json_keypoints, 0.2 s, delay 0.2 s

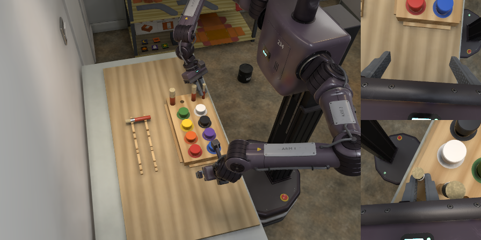R 329 -170 77, -25 51 -82, 90 43 -1, 13. L 452 269 145, -4 -48 -88, -100 8 0, 110. Base. Camera 758 803 1204, -20 -59 -78, -95 31 0
{"right": {"points": [358.5, -231.4, 175.5, 313.6, -177.6, 76.7, 343.6, -163.3, 76.4]}, "left": {"points": [456.5, 326.2, 250.6, 387.0, 274.0, 145.4, 516.6, 264.0, 145.0]}, "base": [0.0, 0.0, 0.000]}

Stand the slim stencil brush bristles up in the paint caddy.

{"right": {"points": [360.2, -236.2, 182.4, 308.9, -185.5, 83.6, 351.8, -165.1, 83.3]}}
